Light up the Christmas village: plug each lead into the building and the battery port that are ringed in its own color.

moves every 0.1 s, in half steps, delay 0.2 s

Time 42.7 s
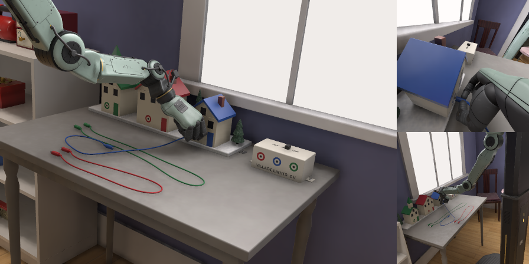C519 R505635611517591538580510441000t522544628i525567631m508554576r487551567e415557541

R506498511
R507498515
R508498517
R510496518
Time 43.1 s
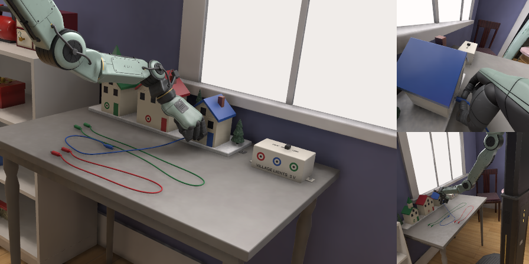C519 R505635611517591538580510441000t521544628i525567631m508554576r487551567e416556541

R510496518
R508498517
hold
hold
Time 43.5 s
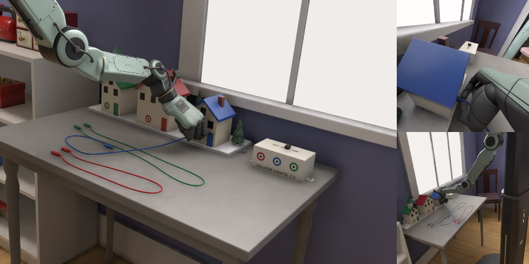C519 R506635612517591537580510441000t521544628i525567631m508554576r487551567e417555543

R504498507
R498498500
R498498498
hold
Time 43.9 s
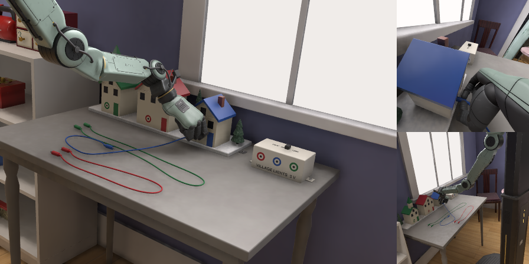C519 R505635612517591538580510441000t521544628i525567631m508554576r487551567e416556542

hold
Rt503517490i504482488
R498500502t501506497i501493497
Rt500499500i501500500
Ri500501500
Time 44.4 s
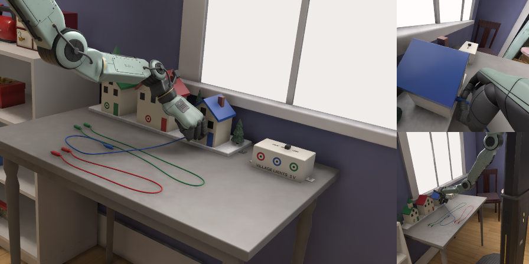C519 R505635612517591538580510441000t522544628i524567631m508554576r487551567e416556542

Rt500499500
Rt500499500i500500499
Rt500497500i500502500
Rt500492500i499508499m500499504r500499504
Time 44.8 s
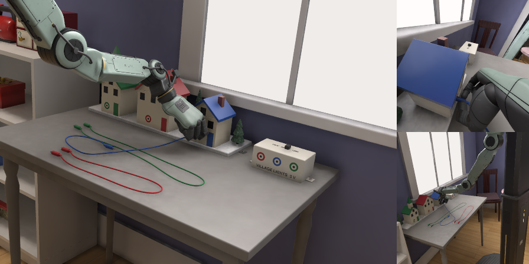C519 R505635612517591538580510441000t522542629i524569632m508554576r487551567e416556542

Rt500492500i498510499m500500507r500497507
Rt501496500m500500507r500498509
R502496498i500502500m500500507r500499507
R496484491i500499500m500499506r500500505
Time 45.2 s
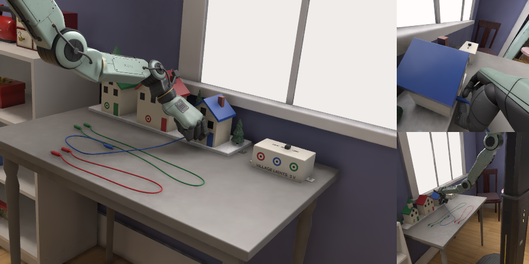C519 R505635612517591538581510442010t522536628i524576631m508553580r487550571e416556542

R485470479i500498500m500499505r500500503
R474462464500504500500
R464460454500508500500m500500502r500500501
R439474453498518498500
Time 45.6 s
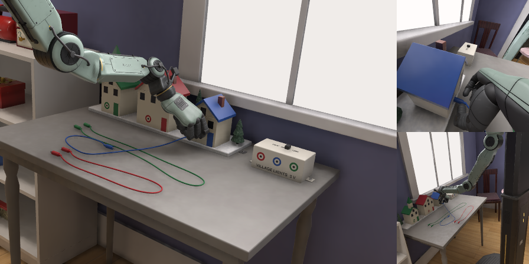C519 R504632610517591538581510441011t523535629i523578630m508552588r487549579e414559539

R414490459496532499500
R396506472496538499500
R391516486496538499500
R390522492494538499500
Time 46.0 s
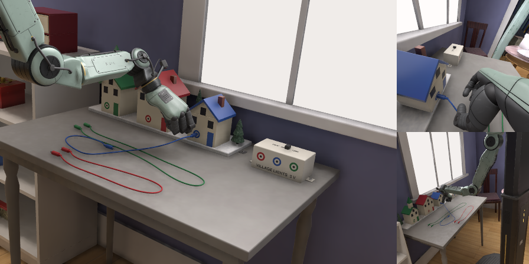C519 R491626600522591534571508430011t523535629i523577630m508552590r487549579e403566530

R390522492494538499500
R390522492494538501500
R390522492494540501500
R394522493494538501500
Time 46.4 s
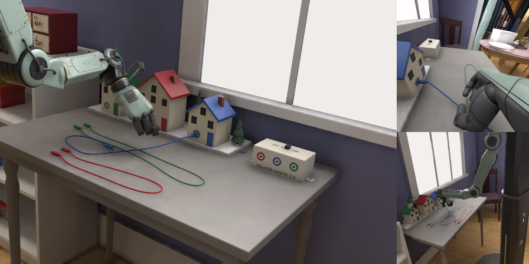C519 R465630597533592522546505411011t523535629i523577630m508552590r487549579e393567532

R401520496495534503500
R415516495495530503500
R432514496495526503500
R450510496496516503500
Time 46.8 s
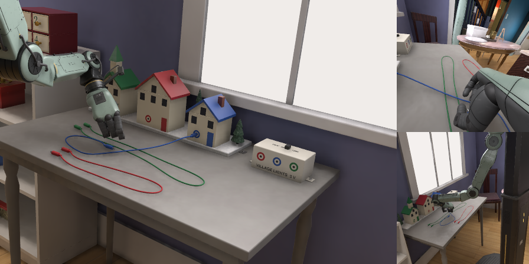C519 R445634595538592511523502403011t523535629i523577630m508552590r487549579e390566537

R465506497
R481504498500502502500
R492502500
hold
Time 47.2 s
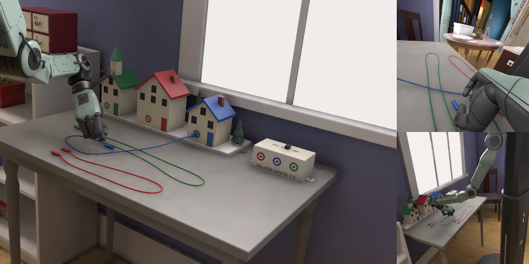C519 R433636594538592504511500401011t523535629i523577630m508552590r487549579e388564540

hold
hold
R512510500
R525518501500502500500
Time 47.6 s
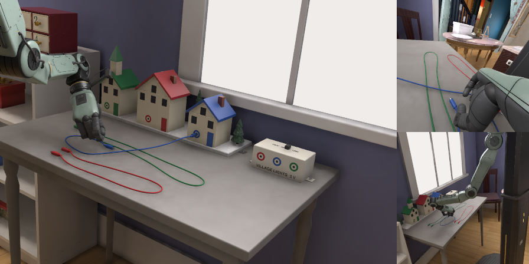C519 R433636594537593504511500401011t523535629i523577630m508552590r487549579e388564540

R527524501
R521526502
R512526500
R504520499
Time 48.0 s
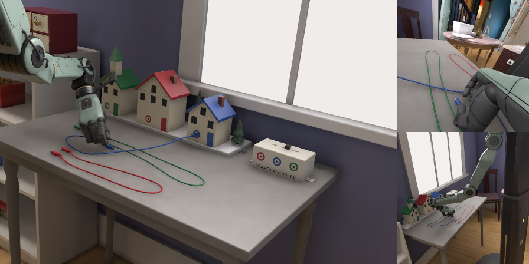C519 R438642594537593503510500400011t523535629i523577630m508552590r487549579e390563543

R497516496
R496514493
R496510493
hold
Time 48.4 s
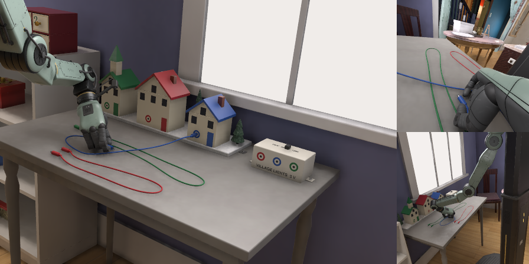C519 R438645593538593504510500400011t523535628i523577630m508552590r487549579e390562544

Rt499501501
Rt498501501i500501501
Ri500499501
Rt498505501i500496501
hold
Rt499504500i500495500
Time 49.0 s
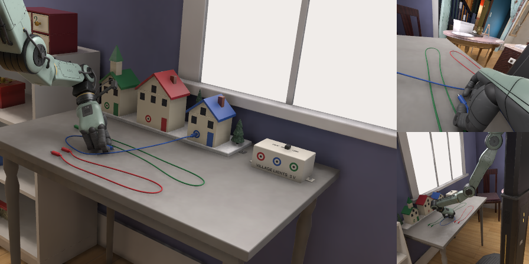C519 R438645593538593504510500400010t523535629i524576630m508552590r487549579e390562544

Rt499497500i500495500
Rt499499499i500498499
Rt500503499i501496498m500500497r500500498
R500506502t500507498i501493497m500499496r500500496
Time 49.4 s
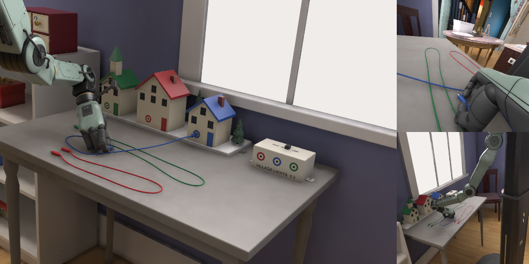C519 R438645593538593504510500400005t523539628i524572631m508552590r487549579e390562544

R500504502t500508498i501493497
R500494500t500507498i501493498m500500496r500500496
R500482500t500506498i501494498m500500496r500500497
R502470500m500500496r500500497
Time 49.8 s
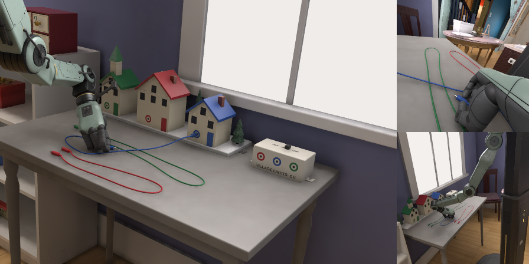C519 R438645593537593504510500400000t523542627i525568629m508552586r487549576e390562544

R500466500t500503499i500497499m500500496r500501497
R500470498t500501500i500498500m500500496r500501497
R500478500m500500496r500501497
R500488502t501503500i501496499m500501497r500501497
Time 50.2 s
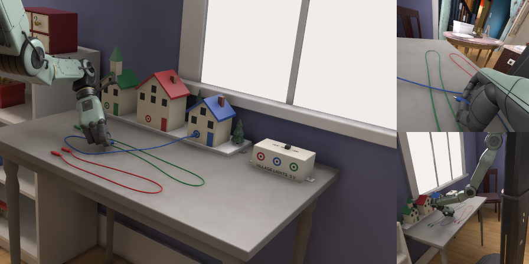C519 R438639593537593504510500400000t522542627i525568630m508552580r487549572e390564540

Rt501504499r500501498
R500500500m500502499r500501499
hold
R504500497
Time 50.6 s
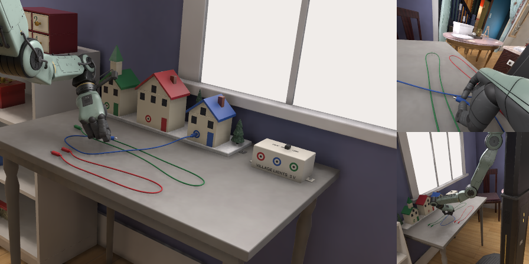C519 R438637593537593504510500400000t522542628i525567631m508553577r487551568e389564540

R520498490500496500500
R539494482500492500500
R557492470502488500500
R570492463502486500500
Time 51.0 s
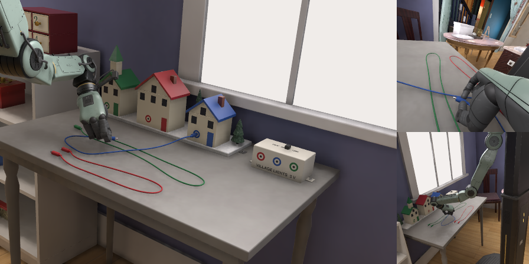C519 R441636592537593505512500401000t522542628i525567631m508554576r487551568e390565538

R581490459502482500500t500505498i500495498
R591488457502480500500t501506498
R594490452502480500500i501494497r500501499
R594490452502480500500t501507497i501493496
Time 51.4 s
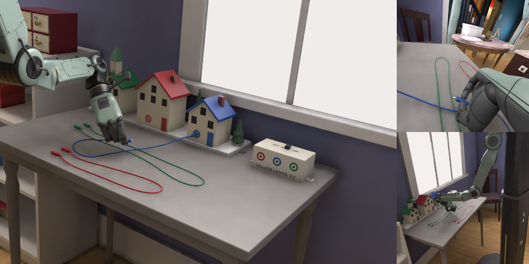C519 R454635585536593509522502402000t522542628i525567631m508554576r487551568e392568530

R594492452502480498500t501508497m500500499
R597494453502480498500t502509496i502491495
R597496453502480500500
R591498455502480500500
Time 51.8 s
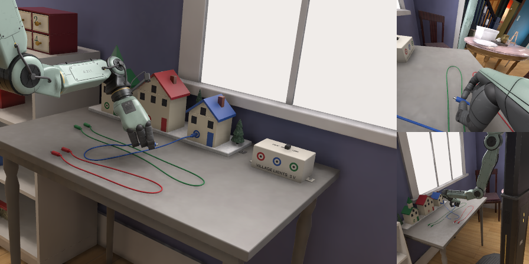C519 R475633575533593516536503407000t522543628i525567631m508554576r487552567e395570521

R574500462502484498500
R557500470502488498500
R548498476500490498500
R543500479500492498500
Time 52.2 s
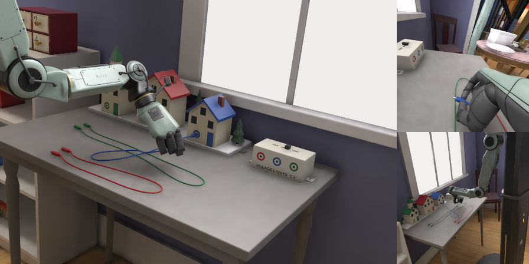C519 R494632566529593522549505413000t522543628i525567631m508554576r487552567e399570517

R526500488
R509500496t501507497i501493496
Rt501506497
Rt501503499i501496498
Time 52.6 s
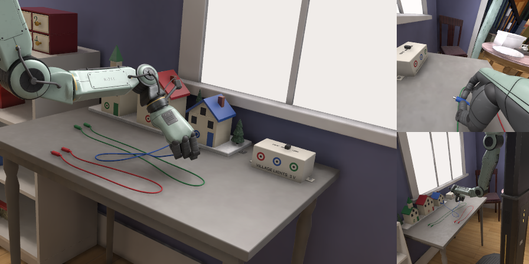C519 R503632561528593524554505416000t522543628i525567631m508554576r487552567e401570516

R500500500500498500500
Rm500500501
Rt501504498i500496498r500500501
R500498500
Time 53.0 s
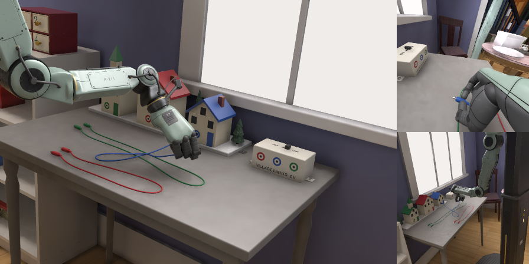C519 R503632561528593524555505416000t522542629i525567631m508554576r487552567e401570516

Re500510500
hold
Re498518500
Re500522500
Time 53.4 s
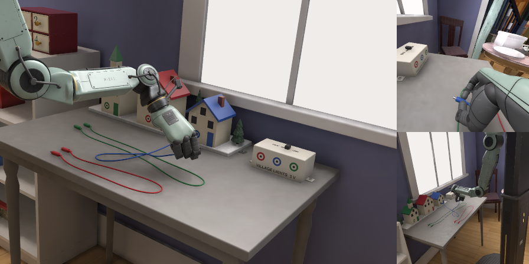C519 R503632561529593524555505416000t522542628i525567631m508554576r487552568e401572516

Re498528498
Re500528500
Re500530500
R500498500e500532500
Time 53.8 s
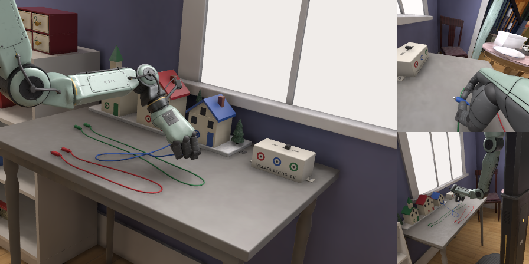C519 R503632561529593524555505416000t522542628i525567631m508554576r487552568e401575515

Re500534502
Re502538502
Re503540504
Re505540503
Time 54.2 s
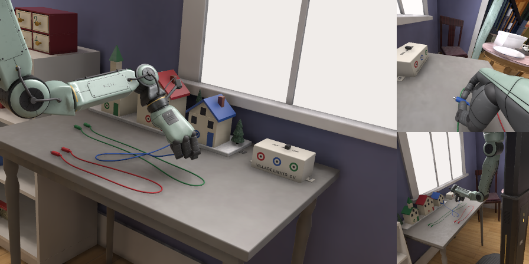C519 R503632561528593524555505416000t522542628i525567631m508554576r487552568e401585515

Re505538505
Re505538505
Re505538505
Re507538507
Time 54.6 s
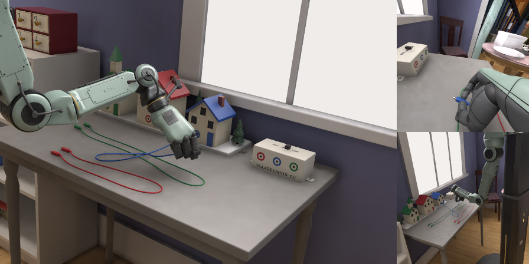C519 R503632561528593524555505416000t522542628i525567631m508554576r487552568e401591516

Re507538507
Re507538507
Re510536508
Re510536508
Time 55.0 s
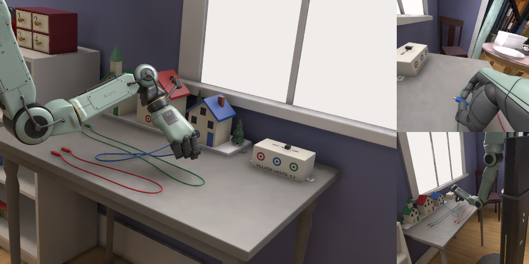C519 R503632561529593524555505416000t522542628i525567631m508554576r487552568e403602517

Re510536508
Re510536510
Re512536510
Re512536510
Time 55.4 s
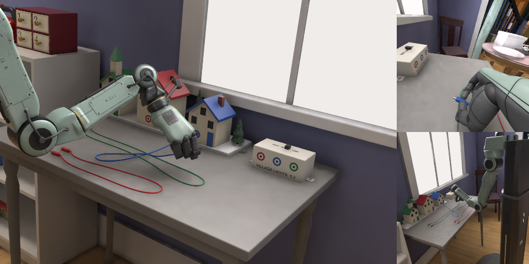C519 R503632561529593524555505416000t522542628i525567631m508554576r487552568e405608519

R500502500e512536510
Re512530510
Re510522508
Re507516507
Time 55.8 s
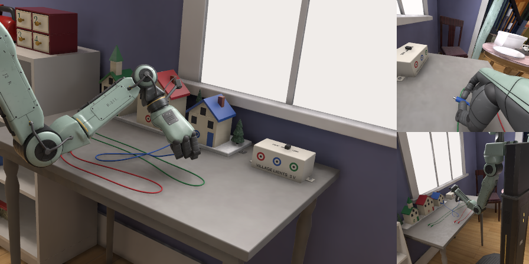C519 R503632561529593524555505416000t522542628i525567631m508554576r487552568e408617521

Re505514505
Re505512505
hold
R500502500
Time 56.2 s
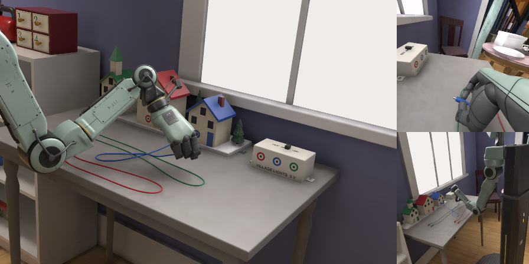C519 R503632561528593524555505416000t522542628i525567631m508554576r487552568e409621522

hold
hold
hold
R520500490500496500500
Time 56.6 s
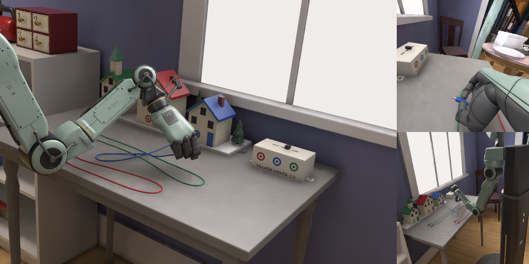C519 R503632561528593524555505416000t522542628i525567631m508554576r487552568e409621522

R539500482500492500500
R548500476502490502500
R552502473502490502500t501505498i501495497
R569502467502486500500t501506498i501494497r500500499
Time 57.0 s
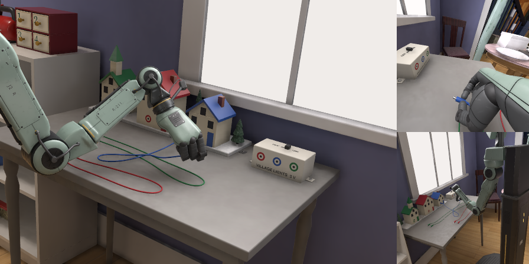C519 R510632558527593526559506419000t522542628i525567631m508554576r487552568e412620521

R586500460502482500500t501507497i501494496
R594500452500480500500t501508497i502493496m500500499
R597500453500480500500t501508496i502492495
R599502465502480500500t501509496
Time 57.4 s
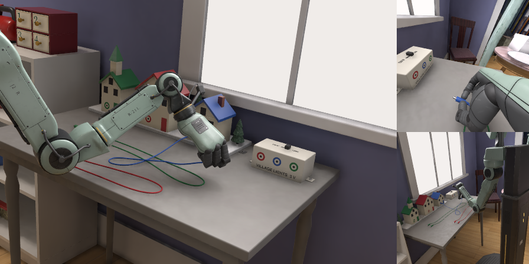C519 R527633550522593530568507427000t522543628i525567631m508554576r487552567e422617518

R600504479502480500500
R594508501502482500500
R586508523502484500500
R565508538500488498500
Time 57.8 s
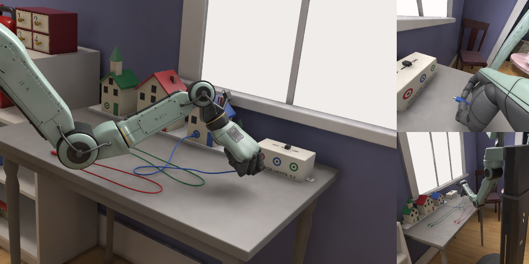C519 R548634546516593534578509439000t522543628i525567631m508554576r487552567e436609516

R545506542500494498500
R528506535
R518504527
R508502517t501507497i501493496
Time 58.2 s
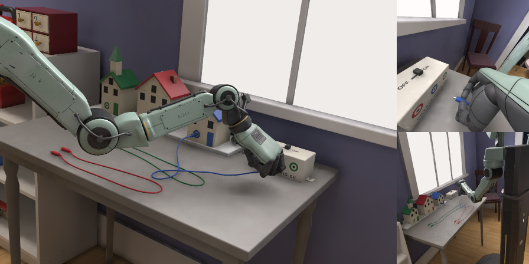C519 R559635553513593535582509443000t522543628i525567631m508554576r487552567e445601520

R504500507t501504498i500495497
Ri500496498
Rm500500501
Rr500500501
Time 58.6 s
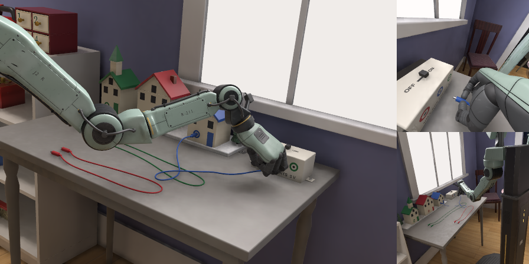C519 R560636555514593535582509443000t522543628i525567631m508554576r487552567e446600521

R500500500500498500500
hold
R500500500
R500500502
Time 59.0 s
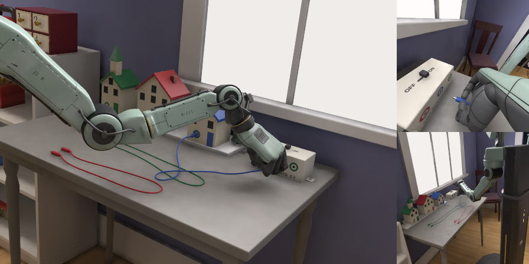C519 R560636555514593535582509444000t522542628i525567631m508554576r487552568e446600521

R504498509500502500500
R510498518500504500500
R513498522498504500500
R513498522498504500500
R512496520498504500500
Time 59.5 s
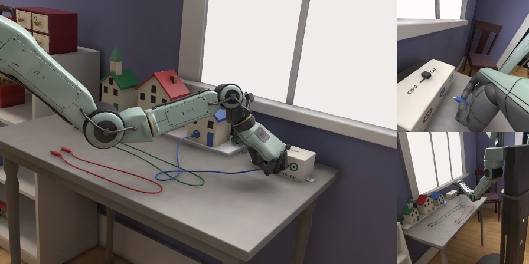C519 R562636558514593535581509443000t522542628i525567631m508554576r487552568e447598522

R510498516
R509498514500502500500
R506500511
R506498509
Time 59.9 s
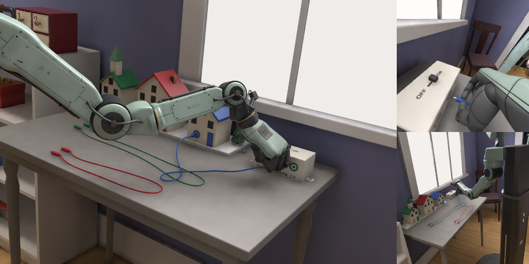C519 R565635562514593533580509441000t522542628i525567631m508554576r487552568e451593526

R506498507
hold
hold
Ri501495497
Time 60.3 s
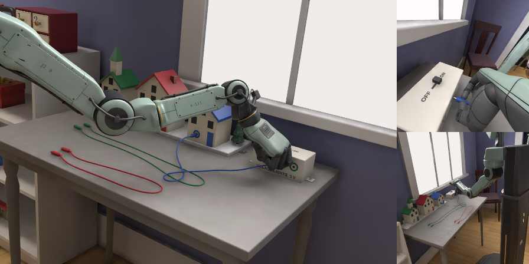C519 R566635564515593533580509440000t522542628i525567631m508554576r487552568e452592527

Ri501496498
Rt501506498i501494497m500500501r500499500
Rt502511495i502489494m500499502r500499501
R500500502t503517491i504484490
R501500506m500500499r499500500
R504500509t503519490i504482488r500501499
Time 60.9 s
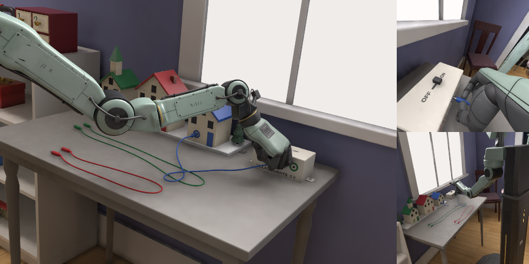C519 R566635564515593533580509440000t522543628i525567631m508554577r487551569e452592527

R506500511t503521488i504480486
R507498513t504523486i505478484
R507498515r500500499
R508496519t505522487m500500499
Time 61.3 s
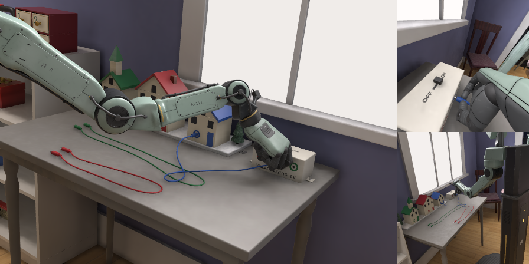C519 R566635565515593533579509440000t521544628i525567631m508554576r486552568e453591528

R510496518
R510496520
hold
R507496515
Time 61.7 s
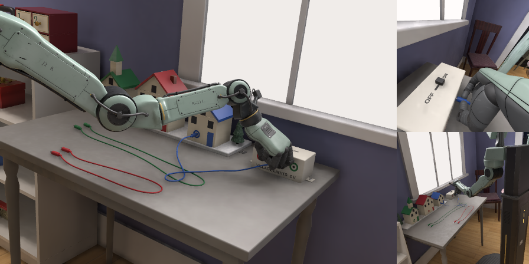C519 R567635566515593533579509440000t521544628i525567631m508554576r486552567e453589529

hold
hold
R502498508
R498498500
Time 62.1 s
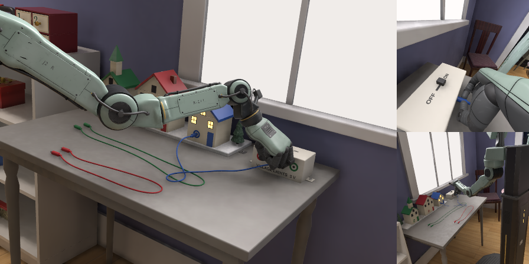C519 R567635566514593533579509440000t520544628i525567631m508554576r486552567e454589529

R496498499
hold
hold
R498498502t503517490i504483489
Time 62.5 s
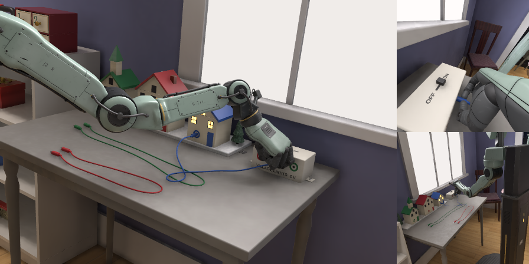C519 R567635566515593533580509440000t521544628i525567631m508554576r486552567e453590528

R498496502t501506497i501494497
R493484495t500499500i501500500
R486470482i500501500
R477460466500498500500t500499500
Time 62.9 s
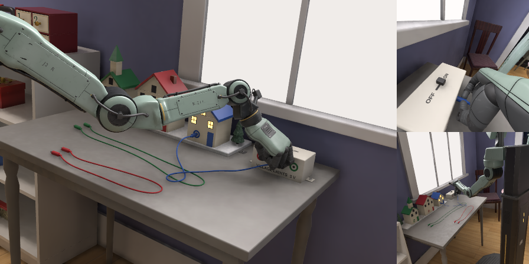C519 R567635566515593533580509440000t522544628i524568631m508554576r486552567e453590528

R465456458500494500500t500498500i499502499m500500501r500499501
R446468468500488500500t500494501i499506500m500499507r500498506
R428482488500480500500t500492501i499508500
R415494514500476500500m500500507r500499506
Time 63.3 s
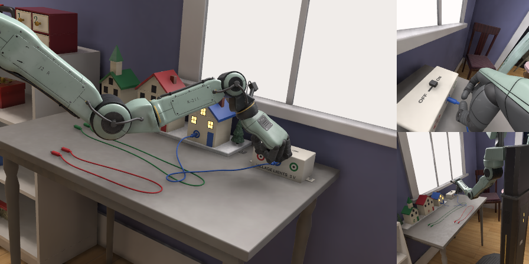C519 R562627560514593533581508442000t522543628i524569631m508554576r486552567e449595525

R410500537500474500500t501497500m499500507r500499506
R408506550500472500500m499500506r500499506
R409506552500472500500m500500505
R407506554502472500500
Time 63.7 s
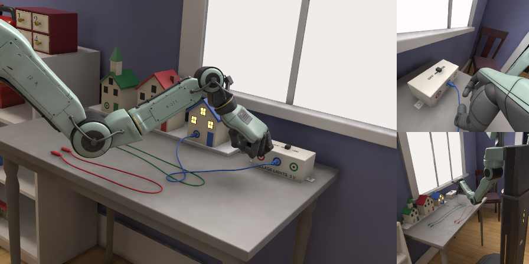C519 R544625562510593536589507456010t522535629i523576631m508553585r486549575e437607521

R407506554502472500500m500500501
R409506554502472500500
R409506554502472500500
R409506554502472500500
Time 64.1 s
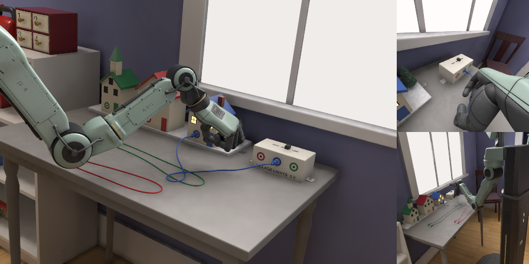C519 R522626575503593538597506477010t523535629i523577631m508553589r486549579e422616521

R407506556502472500500
R407506556502472500500
R409506554502472502500
R409506554502472502500
